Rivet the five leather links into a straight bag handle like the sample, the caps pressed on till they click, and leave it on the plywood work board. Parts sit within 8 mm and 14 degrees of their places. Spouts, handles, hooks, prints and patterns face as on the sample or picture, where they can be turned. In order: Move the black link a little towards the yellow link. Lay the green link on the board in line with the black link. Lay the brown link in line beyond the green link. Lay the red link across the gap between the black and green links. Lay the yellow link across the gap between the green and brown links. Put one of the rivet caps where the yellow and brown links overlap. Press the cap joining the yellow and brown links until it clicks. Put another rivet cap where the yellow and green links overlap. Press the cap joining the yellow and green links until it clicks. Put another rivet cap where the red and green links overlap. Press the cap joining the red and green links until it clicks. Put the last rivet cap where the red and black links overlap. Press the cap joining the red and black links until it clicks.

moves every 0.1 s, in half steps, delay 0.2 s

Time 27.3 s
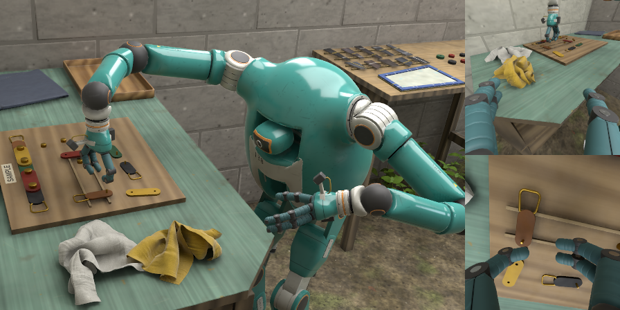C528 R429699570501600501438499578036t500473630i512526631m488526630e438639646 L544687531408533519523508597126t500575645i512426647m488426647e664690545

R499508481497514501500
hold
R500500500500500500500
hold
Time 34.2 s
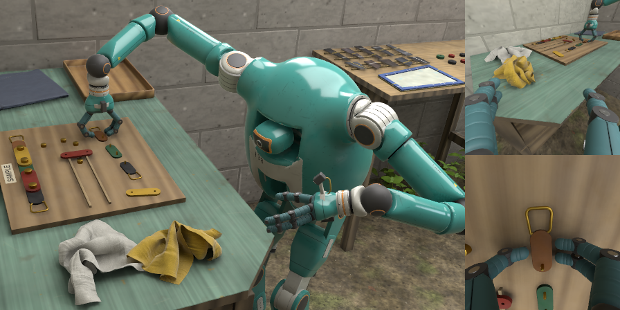C528 R412709652500600500584500554037t500472630i512526631m488526631e452628711 L544687531408533519523508597126t500575645i512426647m488426647e664690545

hold
R500490500
R500480500
R500468496500504500500
R497462489500512500500
R491466474500534500500
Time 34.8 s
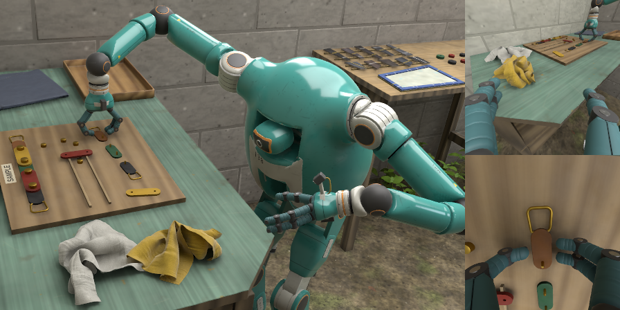C528 R412707651500600500584500554037t500472630i512527631m488527631e452627712 L544687531408533519523508597126t500575645i512426647m488426647e664690545

R488478456499556497500
R484490443499572497500
R484498436500582500500
R483500433502586501500e469512446
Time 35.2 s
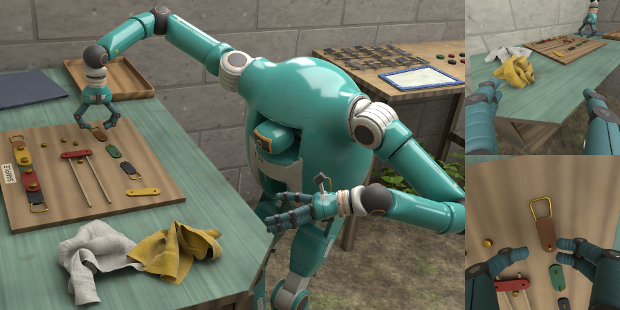C528 R411700647500600500593500538037t500472630i512527631m488527631e450628709 L544687531408533519523508597126t500575645i512426647m488426647e664690545

R483500433501588498500
R483498433500588500500
R482502435500588500500
R481502436500584500500
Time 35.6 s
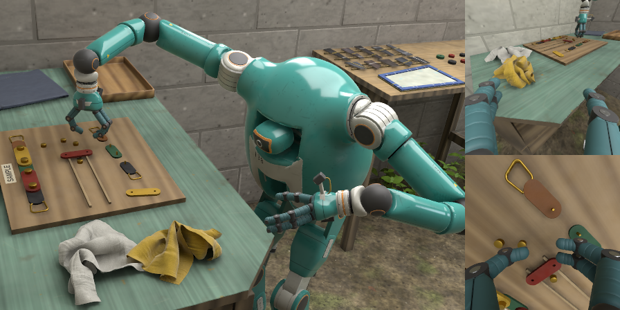C528 R407699632500600500595500470037t500472630i512527631m488527631e443631697 L544687531408533519523508597126t500575645i512426647m488426647e664690545

R483504440500578500500
R489506455500560500500
R492508473500538500500
R497506489500518500500
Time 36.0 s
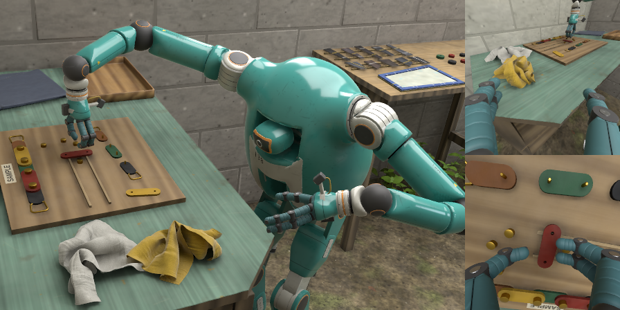C528 R403700620500600500566500425037t500472630i512527631m488527631e438634684 L544687531408533519523508597126t500575645i512426647m488426647e664690545

R499502497
hold
hold
R501516503
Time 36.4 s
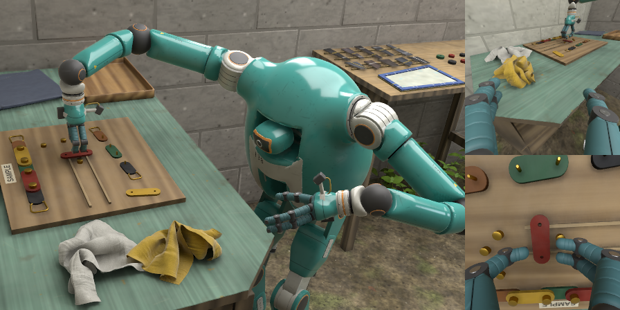C528 R402701614500600500545500411037t500472630i512527631m488527631e437635681 L544687531408533519523508597126t500575645i512426647m488426647e664690545

R501530503e501500503
R501530503
R500518500
R500510500
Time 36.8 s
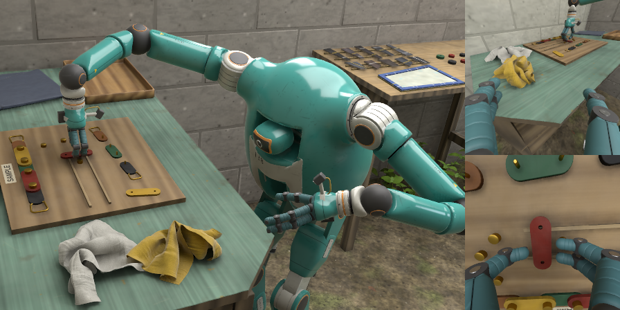C528 R402704615500600500545500411037t500472630i512527631m488527631e437636681 L544687531408533519523508597126t500575645i512426647m488426647e664690545

R500506500
hold
Rt500506500i500495500m500495500
Rt500507500
Ri500495500m500495500
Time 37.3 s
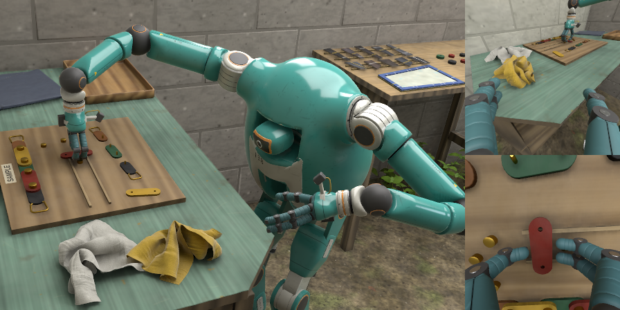C528 R402707615500600500545500411037t500472630i512527631m488527631e437636680 L544687531408533519523508597126t500575645i512426647m488426647e664690545

Ri500495500m500495500
Ri500495500m500495500
Rt500497500i500499500m500499500
Rt500500498i500499499m500499499
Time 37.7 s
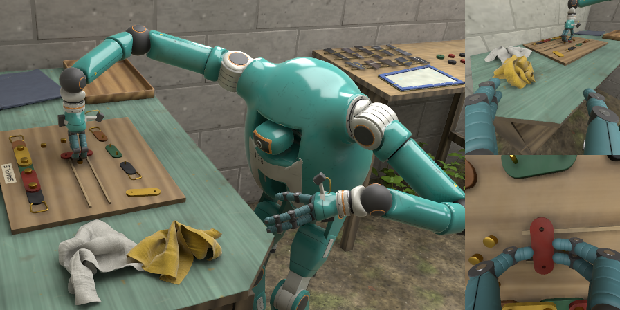C528 R402707615500600500545500411026t500478630i512521631m488521631e437636680 L544687531408533519523508597126t500575645i512426647m488426647e664690545

Rt500502498
Ri500498499m500498499
Rt500504499i500496499m500496499
hold
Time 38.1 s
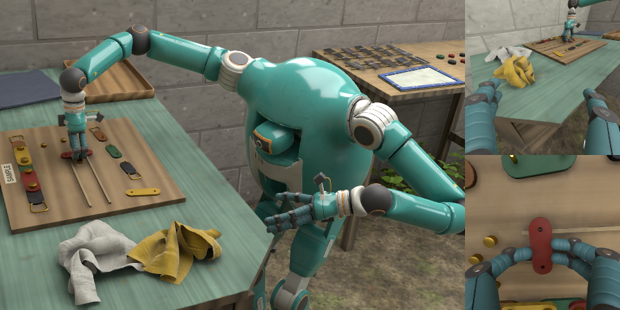C528 R402707615500600500545500411025t500477629i512520631m488520631e437636680 L544687531408533519523508597126t500575645i512426647m488426647e664690545

hold
hold
R500490500
R502478501500498500500
